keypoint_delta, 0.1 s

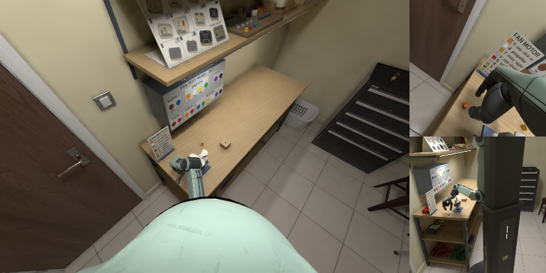R -162 903 425, 0 100 1, -75 0 67, 16, tips 20 31 149, 20 81 150, 8 52 85, -13 49 77. Base. Head 5 52. Camera 979, 0 79 62, 100 0 0

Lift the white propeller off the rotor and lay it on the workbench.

R516456508500500500500500500t500500500i500500500m500500503r500499503 B500500500 E501500
